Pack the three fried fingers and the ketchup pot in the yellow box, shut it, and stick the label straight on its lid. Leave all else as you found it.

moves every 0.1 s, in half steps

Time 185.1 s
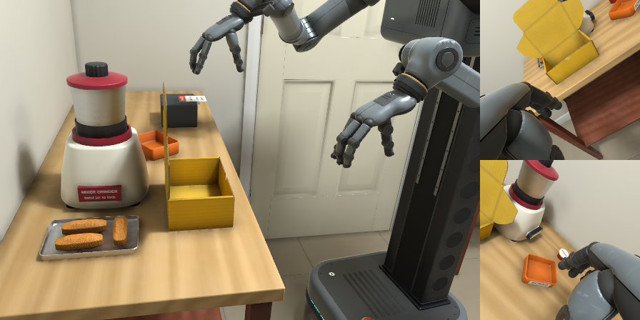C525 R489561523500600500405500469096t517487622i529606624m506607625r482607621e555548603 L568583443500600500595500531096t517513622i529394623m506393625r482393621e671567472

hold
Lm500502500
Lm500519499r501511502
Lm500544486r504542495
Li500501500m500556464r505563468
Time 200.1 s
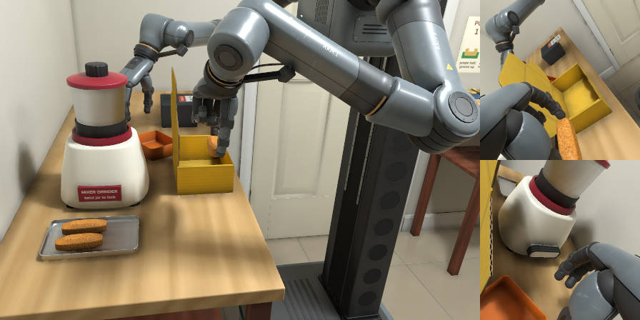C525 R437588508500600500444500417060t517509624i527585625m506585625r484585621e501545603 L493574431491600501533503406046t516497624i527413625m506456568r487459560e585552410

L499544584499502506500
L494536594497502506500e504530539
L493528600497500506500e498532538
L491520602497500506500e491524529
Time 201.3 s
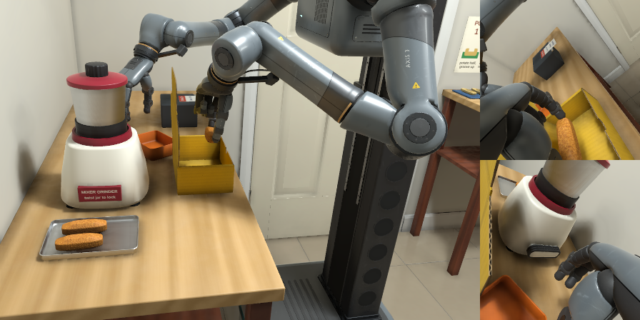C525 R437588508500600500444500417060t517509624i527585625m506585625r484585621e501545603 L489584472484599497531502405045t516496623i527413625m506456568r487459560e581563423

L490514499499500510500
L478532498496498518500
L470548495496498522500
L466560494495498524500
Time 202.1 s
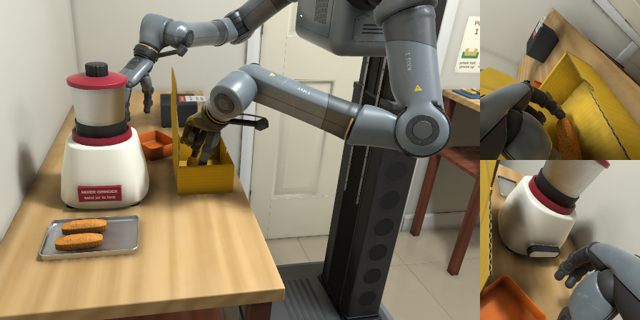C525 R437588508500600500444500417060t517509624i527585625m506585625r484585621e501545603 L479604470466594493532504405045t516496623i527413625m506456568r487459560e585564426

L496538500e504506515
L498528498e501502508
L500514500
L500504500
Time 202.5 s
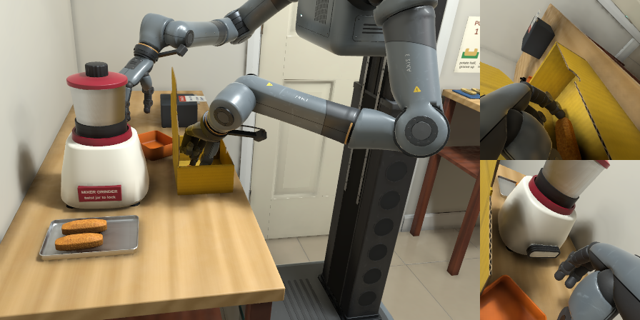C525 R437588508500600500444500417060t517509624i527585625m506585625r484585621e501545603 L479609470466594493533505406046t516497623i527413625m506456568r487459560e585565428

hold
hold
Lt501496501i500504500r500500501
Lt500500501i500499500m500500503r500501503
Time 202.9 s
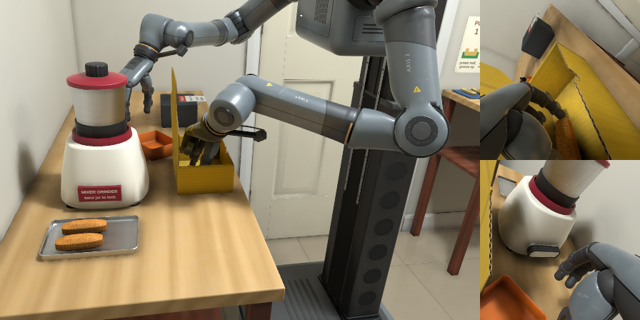C525 R437588508500600500444500417060t517509624i527585625m506585625r484585621e501545603 L479609470466594493533505406047t516497624i527412625m506456568r487459561e585565428

Lt501504501i501494500m500500506r500501505
Lt501505500i501493500r500501505
Lt501505500i501493500m500500504r500500504
Li500497499r500500502
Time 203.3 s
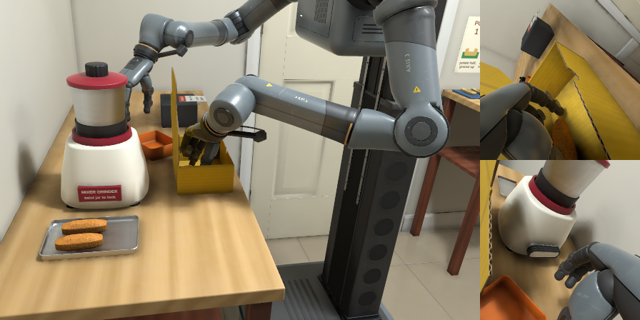C525 R437588508500600500444500417060t517509624i527585625m506585625r484585621e501545603 L479609470466594493533504406056t517503624i528404625m506456575r487460566e585565428

L502488502t500501500i500499500
L506466503
L508444503
L510430503
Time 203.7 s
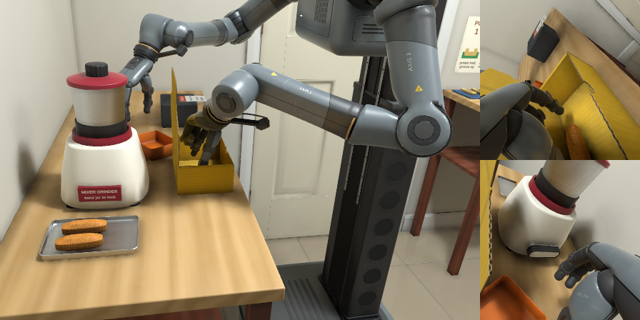C525 R437588508500600500444500417060t517509624i527585625m506585625r484585621e501545603 L480600471466594493533505406056t517503624i528404625m506456575r487460567e586564427

L515434492502500500500e507494489
L521450472506496499500e523488488
L530468443512490499500e548478485
L542482412516486498500e572466486
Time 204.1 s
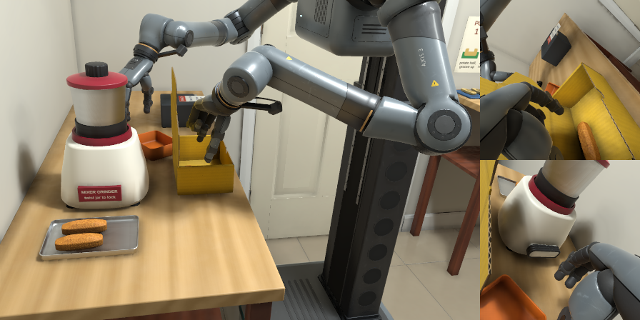C525 R437588508500600500444500417060t517509624i527585625m506585625r484585621e501545603 L485591462466594497537510408056t517503624i528404625m506456575r487460567e591561424

L546492388520480498500e579464497
L544498376521470496500e576468506
L534508377521462494500e557480516
L519518385519456494500
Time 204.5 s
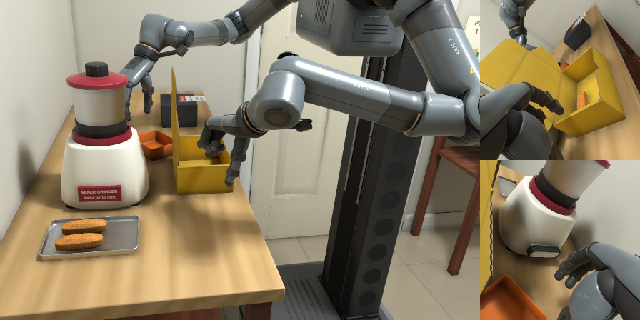C525 R437588508500600500444500417060t517509624i527585625m506585625r484585621e501545603 L494591436469595504558523422056t517503624i528404625m506456575r487460567e607555425

L501524400515454492500
L485528414511452489500
L466526426509450489500
L450518438507450489500
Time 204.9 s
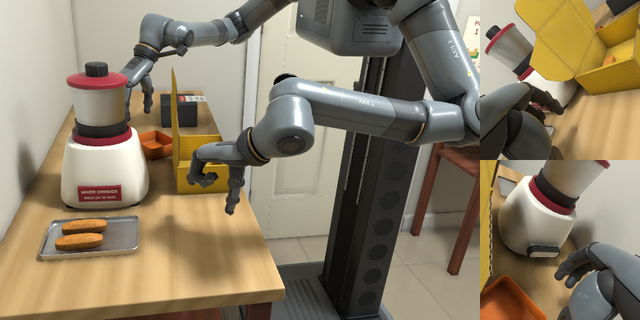C525 R437588508500600500444500417060t517509624i527585625m506585625r484585621e501545603 L490597418475597503583523450056t517503624i528404625m506456575r487460567e606557428

L433506448507450487500e436536511
L416498455507450487500e417540509
L404492459507450487500e401536505
L397486463508450485500e387530502
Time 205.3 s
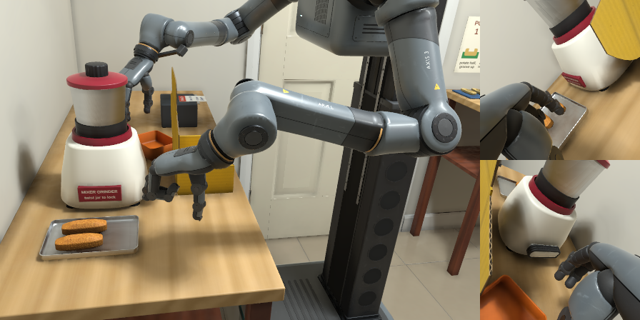C525 R437588508500600500444500417060t517509624i527585625m506585625r484585621e501545603 L473597408484599503598516486056t517503624i528404625m506456575r487460567e589564430

L389478466509450487500e375520502
L383474469509452487500e367508502
L384472473509454489500
L388470476509456491500
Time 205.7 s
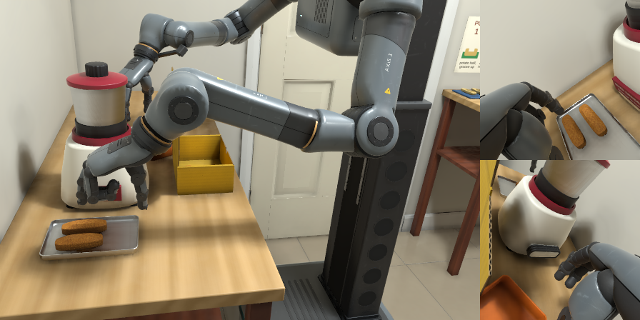C525 R437588508500600500444500417060t517509624i527585625m506585625r484585621e501545603 L449592401492599508597506522056t517503624i528404625m506456575r487460567e562566430

L407474482509464493500
L433480489505474494500
L462486494502486498500
L486492498500494500500
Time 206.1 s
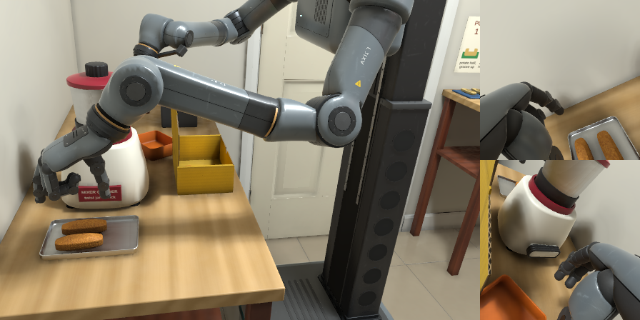C525 R437588508500600500444500417060t517509624i527585625m506585625r484585621e501545603 L437589399494599512593501537056t517503624i528404625m506456575r487460567e545562430

hold
hold
hold
L500518500t499504500i500497500
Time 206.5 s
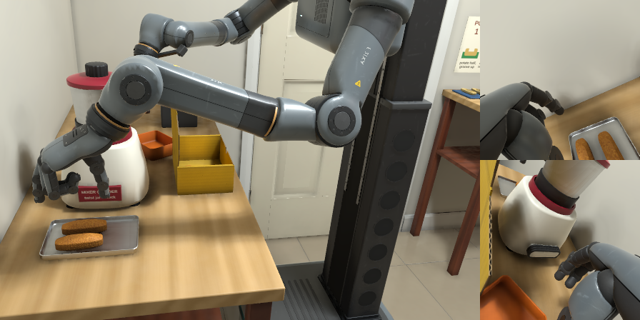C525 R437588508500600500444500417060t517509624i527585625m506585625r484585621e501545603 L437589399494599511593502538057t517503624i528404625m506456575r487460567e545562430

L502540498
L502556498
L502562498498498500500
L502558498
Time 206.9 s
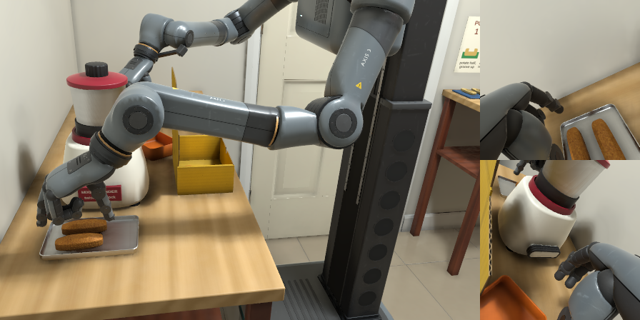C525 R437588508500600500444500417060t517509624i527585625m506585625r484585621e501545603 L437601398494599511592501539062t516507624i528401625m506456575r487460567e546563432

L502548500
L502538500500500500500
L502528500
L500514500
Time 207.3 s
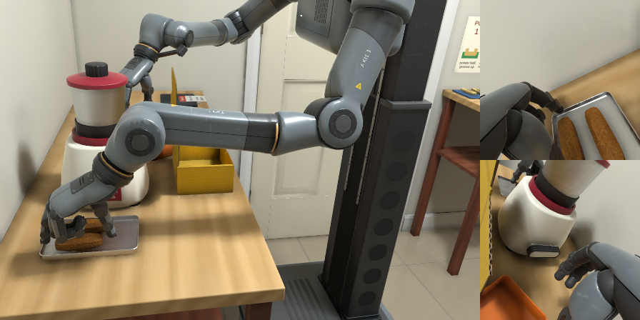C525 R437588508500600500444500417060t517509624i527585625m506585625r484585621e501545603 L437609398494599511592501539062t516507624i528401625m506456575r487460567e546564433

hold
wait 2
L500502500t501495500i500504500
L500504500t500489500i499510500
Lt500489500i499510500
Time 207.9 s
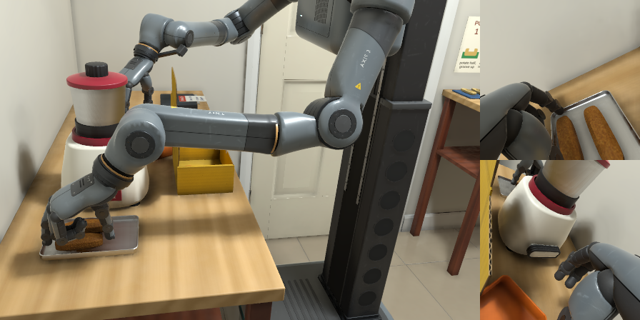C525 R437588508500600500444500417060t517509624i527585625m506585625r484585621e501545603 L437609398494599510592502539054t517502624i528406626m506456575r487460567e546564433

Lt500490499i499510499
Lt500496500i500499500
Lt501495500i500505500m500500498r500500499
Lt501494500i500506500m500500497r500500497
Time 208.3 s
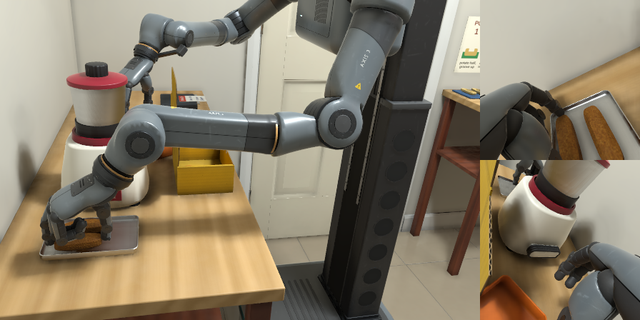C525 R437588508500600500444500417060t517509624i527585625m506585625r484585621e501545603 L437609398494599510592502539048t516497623i528408625m506456575r487460567e546564433

hold
Lm500500497r500500497
Lt500494501i499506501m500500497r500500497
Lm500500497
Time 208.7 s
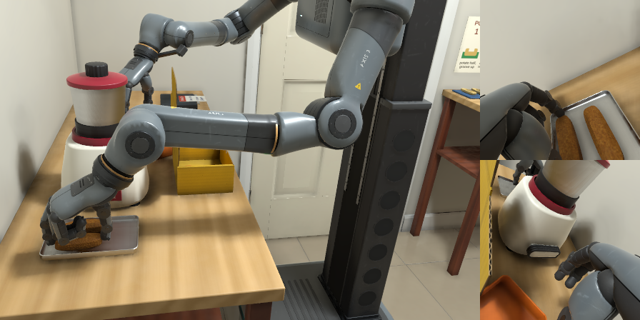C525 R437588508500600500444500417060t517509624i527585625m506585625r484585621e501545603 L437609398494599510592502539047t516497623i527410625m506456571r487460563e546564433

Lm500500497r500499498
L500496500
L500478500t501494500
L504458500500502500500
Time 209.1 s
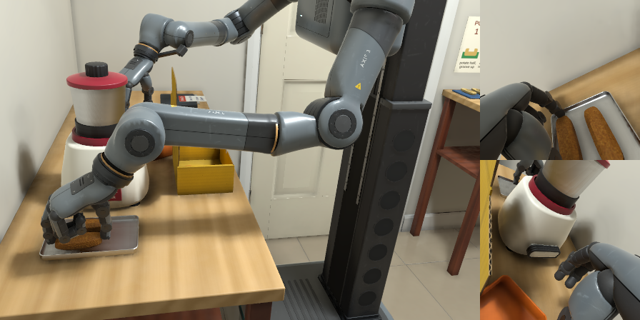C525 R437588508500600500444500417060t517509624i527585625m506585625r484585621e501545603 L437608398494599510592502539046t516496624i527411625m506456568r487459561e546564433

L518440504500506500500
L537434510500514500500
L567440517498526500500
L594452524496538500500
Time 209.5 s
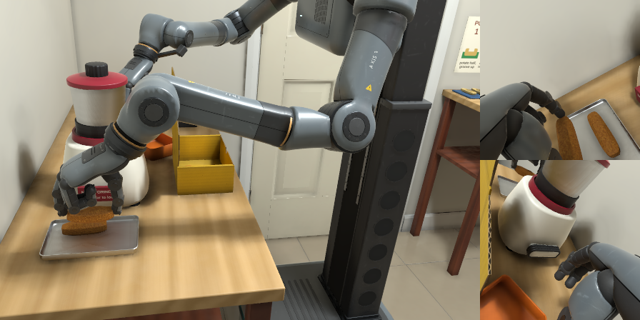C525 R437588508500600500444500417060t517509624i527585625m506585625r484585621e501545603 L445595400495599510596502529046t516496623i527411625m506456568r487459561e554565430

L606460528496546500500
L609464532498550500500
L601468533498552500500
L593474532498552500500
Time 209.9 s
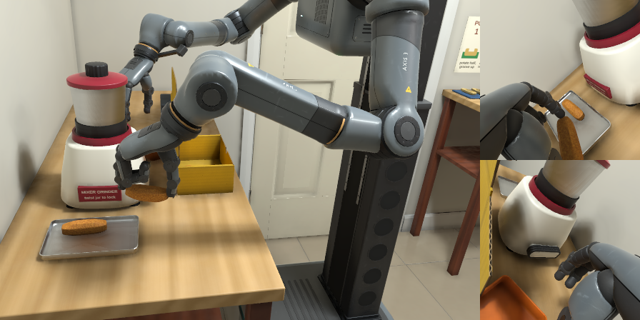C525 R437588508500600500444500417060t517509624i527585625m506585625r484585621e501545603 L468587406497600508600503494046t516496623i527411625m506456568r487459561e574565426

L583480529498552500500e560486484
L575484528498552500500e548486487
L565490529498552500500
L559496529496552500500
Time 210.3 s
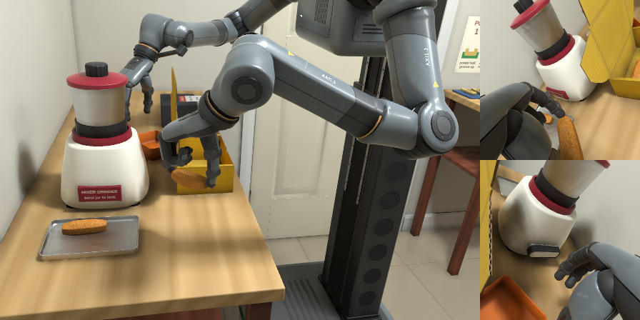C525 R437588508500600500444500417060t517509624i527585625m506585625r484585621e501545603 L484583413499600505590503457046t516496623i527411625m506456568r487459561e586562423

L551500532498550500500
L544502539498550500500
L534504556498552500500
L526506575498550502500
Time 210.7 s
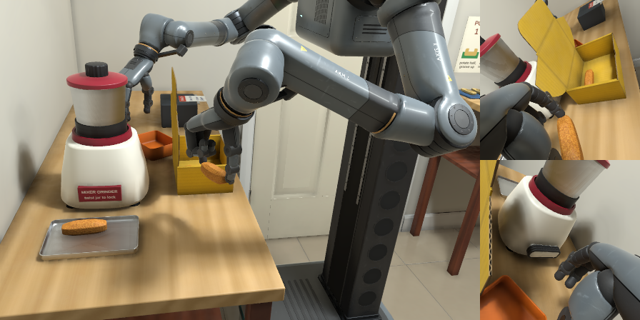C525 R437588508500600500444500417060t517509624i527585625m506585625r484585621e501545603 L494583422500600502568502426046t516495623i527411625m506456568r487459561e590559420

L513504600498546502500
L501504619498540500500e477510504
L488502625498532500500e463516508
L480502625500522500500e455516511
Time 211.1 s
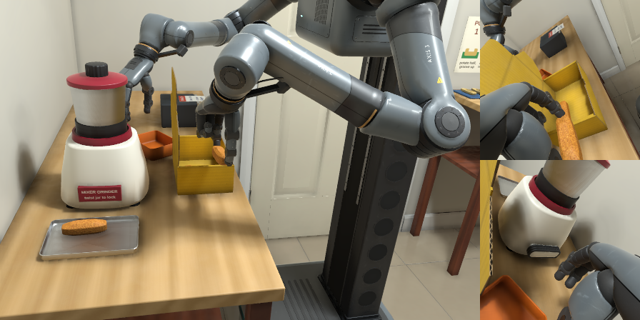C525 R437588508500600500444500417060t517509624i527585625m506585625r484585621e501545603 L494584446499600500543500410045t516495623i527411625m506456568r487459561e586560421

L477500620500516500500e446518512
L474500608500512500500e444518516
L479500582500508500500
L486500555
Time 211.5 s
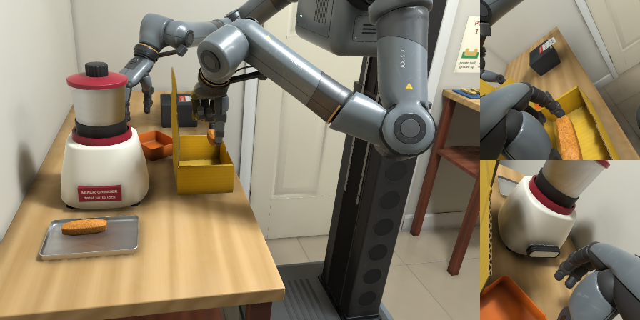C525 R437588508500600500444500417060t517509624i527585625m506585625r484585621e501545603 L490584467500600499534499406045t516495623i527411625m506456568r487459561e575564423

L493500525
hold
hold
hold
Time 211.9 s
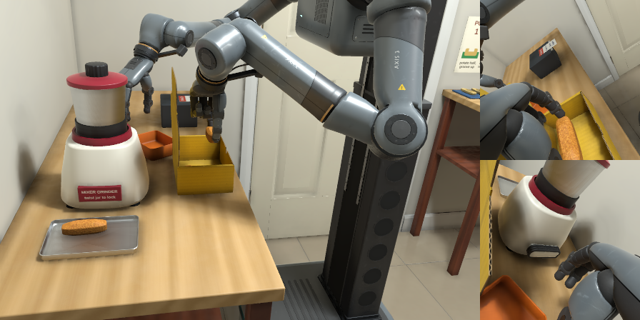C525 R437588508500600500444500417060t517509624i527585625m506585625r484585621e501545603 L488584472500600500533500406045t516495623i527411625m506456568r487459561e573564424

L492520499
L484540498500502500500
L482556496
L484562496
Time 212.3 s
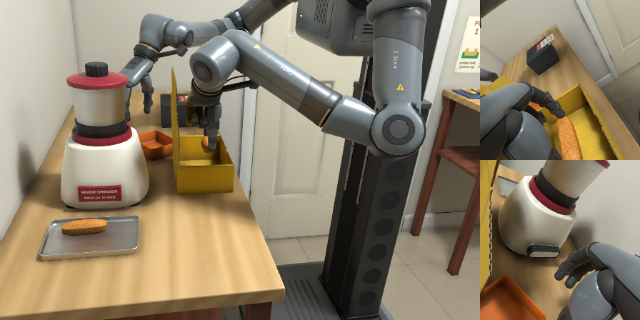C525 R437588508500600500444500417060t517509624i527585625m506585625r484585621e501545603 L486592472500600500532500405045t516495623i527411625m506456568r487459561e573565425

L490562497
L496556500
L500550500e511506513
L502542500
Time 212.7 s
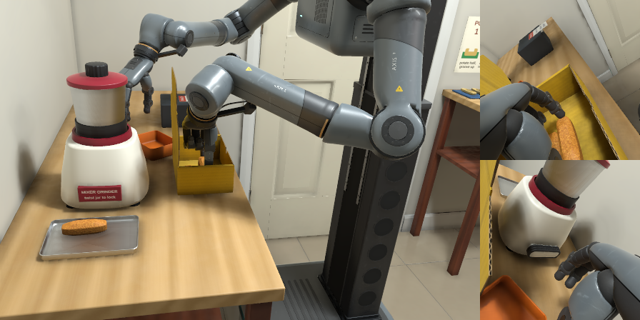C525 R437588508500600500444500417060t517509624i527585625m506585625r484585621e501545603 L484605471500600500532500405045t516495623i527411625m506456568r487459561e574565427

L502532500
L500524500
L500514500
hold
